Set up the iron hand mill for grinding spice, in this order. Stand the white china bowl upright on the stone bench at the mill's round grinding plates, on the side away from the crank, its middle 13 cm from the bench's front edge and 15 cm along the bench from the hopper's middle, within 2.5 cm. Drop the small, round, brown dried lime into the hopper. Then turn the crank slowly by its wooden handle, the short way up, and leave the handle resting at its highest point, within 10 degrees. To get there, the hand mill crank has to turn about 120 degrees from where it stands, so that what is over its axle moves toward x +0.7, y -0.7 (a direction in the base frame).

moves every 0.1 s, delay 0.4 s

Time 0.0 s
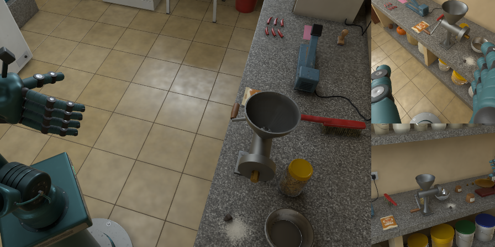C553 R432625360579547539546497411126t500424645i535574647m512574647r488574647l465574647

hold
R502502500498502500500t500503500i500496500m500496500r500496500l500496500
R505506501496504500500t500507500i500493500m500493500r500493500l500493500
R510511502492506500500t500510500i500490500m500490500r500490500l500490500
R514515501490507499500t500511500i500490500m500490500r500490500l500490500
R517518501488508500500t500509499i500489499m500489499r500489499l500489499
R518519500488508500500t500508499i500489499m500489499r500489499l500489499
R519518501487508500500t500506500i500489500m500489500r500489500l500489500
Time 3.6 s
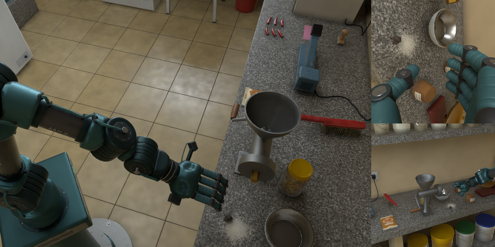C553 R520703335575565488559426469042t500469644i535529646m512529646r488529646l465529646

R532532484494490498500
R528528487495492498500
R525524490497493499500
R521520493498496499500
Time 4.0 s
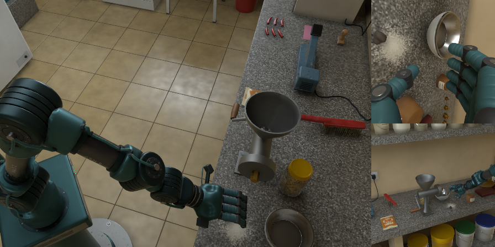C553 R536718328577564495563423487042t500469644i535529646m512529646r488529646l465529646

R516515496499498499500
R508508499499499499500
hold
hold
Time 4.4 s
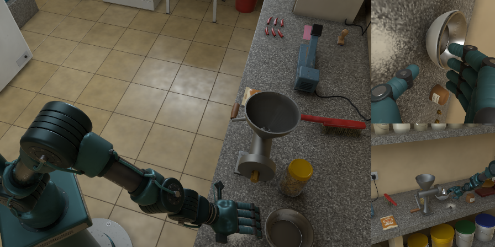C553 R547729323578562499562422498042t500469644i535529646m512529646r488529646l465529646

R507505500t500501500i500499500m500499500r500499500l500499500
R514510499t500503500
R520516499t500501500
R522516499
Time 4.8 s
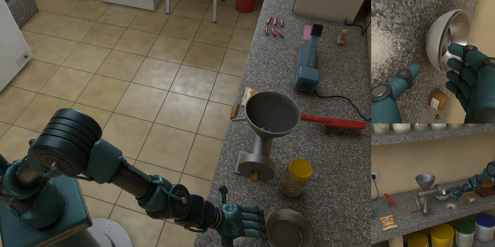C553 R550732322579562499562421500042t500469644i535529646m512529646r488529646l465529646

R521517500
R518514500
R514511500
R512509500
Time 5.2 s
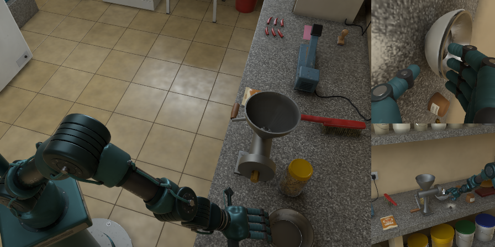C553 R556736322579562500562421500040t500470644i535528646m512528646r488528646l465528646

R507505499
hold
hold
Rt500501500i500499500m500499500r500499500l500499500
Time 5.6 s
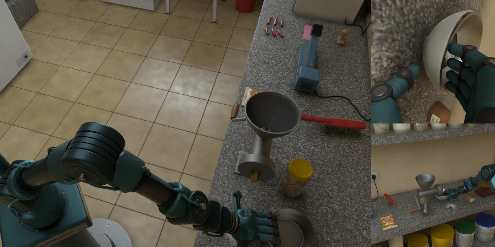C553 R562741322579562499562421500040t500470644i535528646m512528646r488528646l465528646

Rt500505500i500495500m500495500r500495500l500495500
hold
Rl500495500
Rt500505500i500496500m500496500r500496500l500495500
Rt500504500i500496500m500496500r500496500l500501500
Rt500504500i500496500m500496500r500496500l500501500
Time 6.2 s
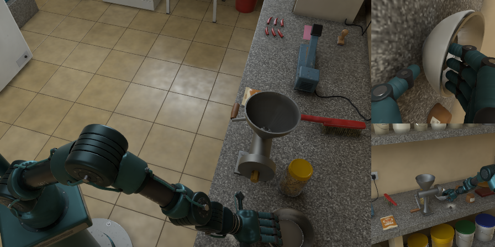C553 R564742321579561499561421500038t500471644i535527646m512527646r488527646l465527646

Rt500504500i500496500m500496500r500496500
Rt500504500i500496500m500496500r500496500
Rt500499500i500501500m500496500r500496500
Ri500501500m500496500r500496500
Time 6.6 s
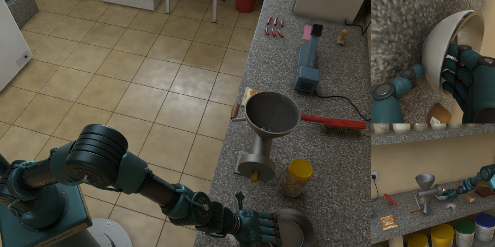C553 R564742321579561499561421500026t500477644i535521646m512521646r488521646l465524647

Rm500496500r500496500
Rm500496500r500496500
Rm500496500r500496500
Rm500496500r500496500
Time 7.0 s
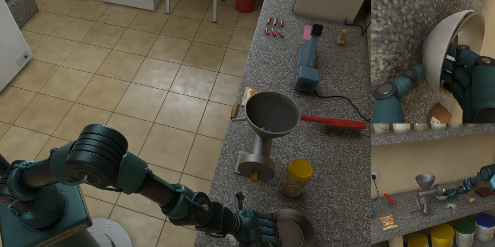C553 R564742321579562499561421500021t500477644i535521647m512516646r488516646l465525647

Rm500496500r500496500
Rm500495500r500495500
Rm500495500r500501500
Rt500501500i500499500m500500499r500499500
Rt500506498i500497499m500499499r500497499l500497499
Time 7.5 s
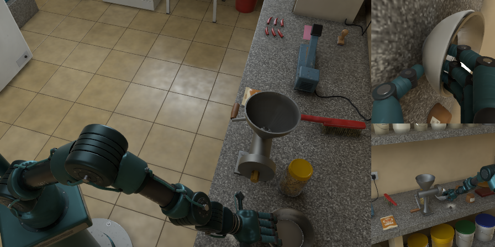C553 R564742321579561499561421500017t500476644i535521647m512511646r488512647l465525647

Rt500515495i500494498m500495497r500493497l500494498
Rt500522491i500491497m500491496r500490496l500491497
Rt500522491i500491497m500491496r500490496l500491498
Ri500491497m500490496r500490496l500491498
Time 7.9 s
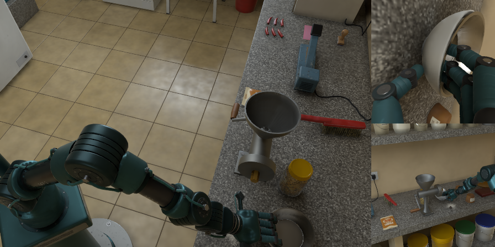C553 R564742321579561499561421500016t500476644i535521647m512510647r488511647l465525647

Rl500491498
Rr500490496
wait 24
R500498500
R500492500
R499485500
R499479500
R500478500
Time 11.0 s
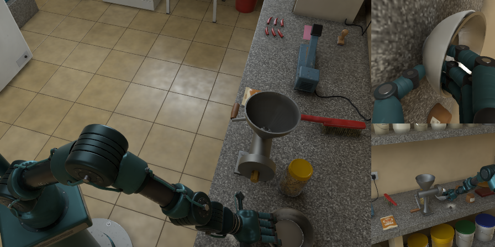C553 R564742321579562499562421500011t500480643i535518646m512508646r488509646l465522646

R501485500
Ri500490497
hold
Rl500491497
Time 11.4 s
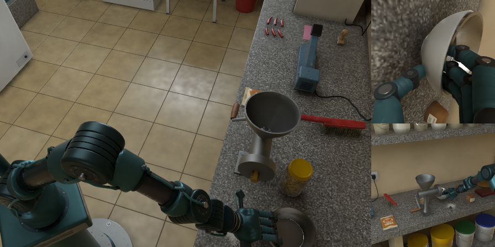C553 R564738321578562499562422500011t500480643i535519646m512509646r488510647l465522646

hold
hold
hold
R499499500
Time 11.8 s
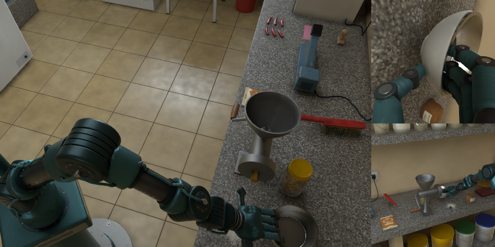C553 R564734321578562499562422500011t500480643i535519646m512509646r488510647l465522646

hold
Rt500520492
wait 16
Ri500490496
hold
hold
hold
hold
R490499504500498499500
R481499509500497499500
R473497518
R471497527
R469498535
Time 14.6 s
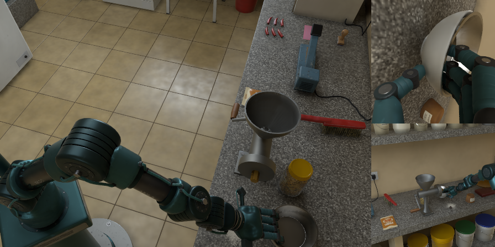C553 R563735322578562500562422500011t500480643i535518646m512509646r488509647l465522646

R468500538500500498500
R470503537
R472506534t500519492
R477507530
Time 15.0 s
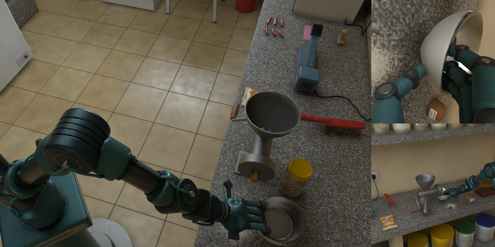C553 R553734329579562501562421501011t500480643i535518646m512509646r488509647l465522646

R481507528
R487508522
R490511519
R495512512500501499500
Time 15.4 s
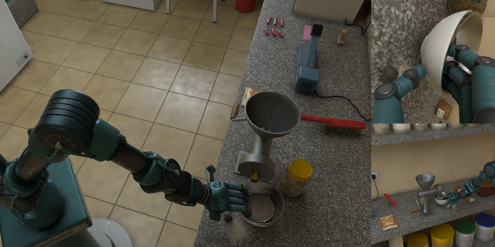C553 R542736344579561501561421501011t500480643i535518646m512509646r488509646l465522646

R497511506t500515495i500492497m500493497r500493497l500493498
R499506501t500505498i500497499m500498499r500498499l500498499
Rt500499500i500501500m500501500r500501500l500501500
hold
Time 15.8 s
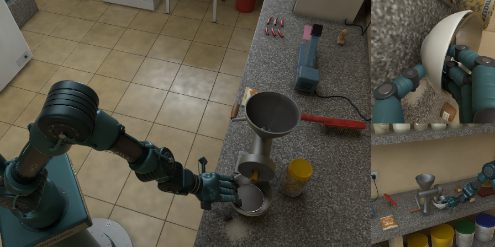C553 R536740352579561501561421501011t500480643i535518646m512508646r488509646l465522646

Ri500501500m500501500r500501500l500501500
Rt500500499i500501500m500501500r500501500l500501500
Rt500498500i500503500m500503500r500503500l500504500
Rt500494500i500507500m500508500r500508500l500506500
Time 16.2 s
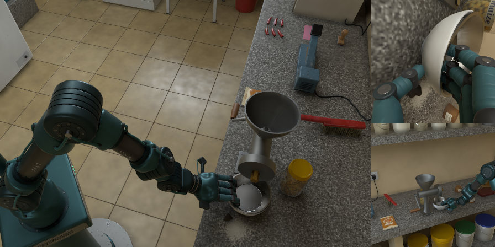C553 R536742353580560501560420501014t500478644i535519646m512509646r488510647l465523646

Rt500493500i500506500m500511500r500511500
Rt500493500i500503500m500513500r500512500l500503500
Rt500497500l500500501
Rt500500501l500498500
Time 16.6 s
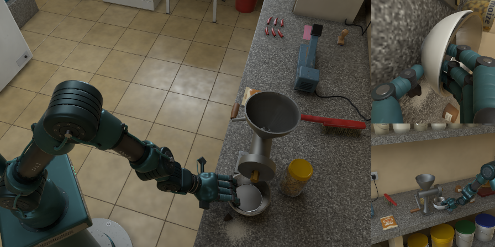C553 R536742353580560501560420501018t500476644i535521646m512511646r488512647l465525646

Rt500502501l500497500
Rl500497500
Rt500502500
hold
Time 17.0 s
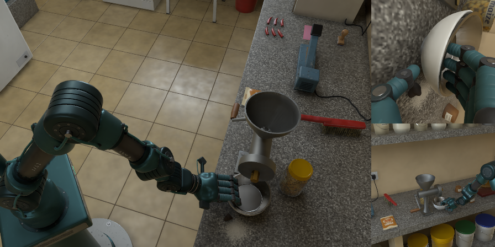C553 R536742353580560501560420501036t500470644i535525646m512525646r488525647l465528647

hold
R497495500t500499500i500502500m500502500r500502500l500502500
R494489500t500495500i500505500m500506500r500506500l500505500
R490482498501501500500t500493500i500508500m500508500r500508500l500507500
R488480495502502501500i500506500m500506500
R486481489504505502500
R485483484505507504500
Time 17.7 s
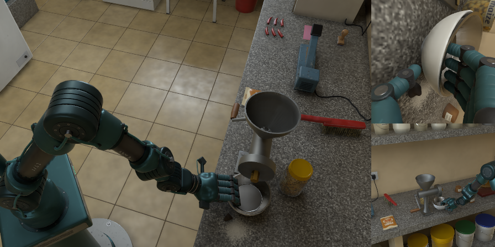C553 R536742353580560501560420501035t500472644i535525646m512525646r488525647l465526647

R486488479507509505500
R488491476507510505500
R489496475507509505500
R490497476505508504500
